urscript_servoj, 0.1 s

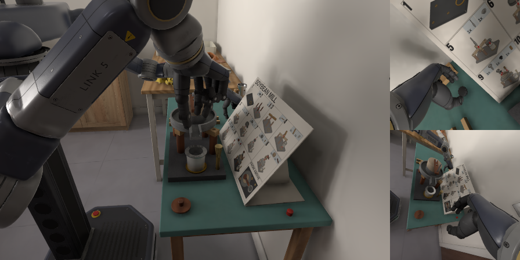R joints 69 87 -48 85 107 -102 -33, 441 -327 1101, 0 0 -100, 55 83 0, 38, tips 15 20 125, 24 73 126, 6 73 125, -10 40 66, -21 39 59. L joints 40 61 -73 65 50 -53 10, 660 230 800, 4 -1 -100, -98 21 -4, 44, tips 15 -18 124, 24 -76 126, 7 -77 125, -10 -40 66, -21 -39 59. Torso joints 516. Base. Camera 414 -720 1301, 6 86 -51, 100 -7 -1
servoj([1.2036, 1.5168, -0.8308, 1.4835, 1.8718, -1.7822, -0.5674]) # right
rq_move(153) # right
set_thumb([0.015, 0.020, 0.125]) # right
set_index([0.024, 0.073, 0.126]) # right
set_middle([0.006, 0.073, 0.125]) # right
set_ring([-0.010, 0.040, 0.066]) # right
set_little([-0.021, 0.039, 0.059]) # right
servoj([0.6940, 1.0626, -1.2711, 1.1348, 0.8769, -0.9200, 0.1762]) # left
rq_move(139) # left
set_thumb([0.015, -0.018, 0.124]) # left
set_index([0.024, -0.076, 0.126]) # left
set_middle([0.007, -0.077, 0.125]) # left
set_ring([-0.010, -0.040, 0.066]) # left
set_little([-0.021, -0.039, 0.059]) # left
set_torso([0.516])
set_base([0.000, 0.000, 0.0000])

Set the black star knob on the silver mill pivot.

set_thumb([0.015, 0.019, 0.125]) # right
set_little([-0.022, 0.039, 0.058]) # right
servoj([0.6953, 1.0620, -1.2712, 1.1351, 0.8762, -0.9189, 0.1757]) # left
set_thumb([0.015, -0.017, 0.125]) # left
set_little([-0.021, -0.039, 0.060]) # left
set_base([0.000, 0.000, 0.0002])
